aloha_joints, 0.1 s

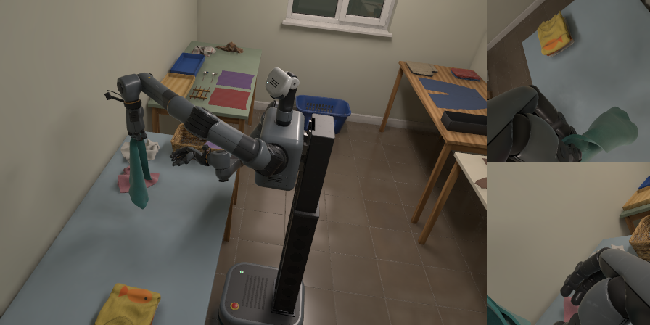R joints 23 16 -66 117 -46 -99 150, 497 22 1075, 83 40 -38, 43 -90 1, 31, tips 17 23 123, 26 71 124, 6 70 125, -15 71 121. L joints 120 45 -102 68 130 -103 148, 620 120 1238, 1 -49 -87, 33 -82 47, 0, tips 17 -38 124, 24 -51 125, 6 -49 125, -13 -48 121. Torso joints 712. Base. Camera 62 1423 2098, 7 -82 -57, -98 -15 9
[2.090, 0.794, -1.785, 1.186, 2.266, -1.799, 2.578, 0.00, 0.017, -0.038, 0.124, 0.024, -0.051, 0.125, 0.006, -0.049, 0.125, -0.013, -0.048, 0.121, 0.403, 0.285, -1.148, 2.034, -0.799, -1.724, 2.620, 0.32, 0.017, 0.023, 0.123, 0.026, 0.071, 0.124, 0.006, 0.070, 0.125, -0.015, 0.071, 0.121, 0.712, 0.000, 0.000, 0.000]

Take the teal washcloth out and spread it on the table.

[2.101, 0.803, -1.785, 1.211, 2.291, -1.765, 2.677, 0.00, 0.021, -0.069, 0.110, 0.022, -0.031, 0.116, 0.006, -0.040, 0.120, -0.012, -0.048, 0.121, 0.377, 0.237, -1.134, 1.991, -0.860, -1.737, 2.620, 0.32, 0.017, 0.023, 0.123, 0.026, 0.071, 0.124, 0.006, 0.070, 0.124, -0.015, 0.071, 0.121, 0.712, 0.000, 0.000, 0.000]
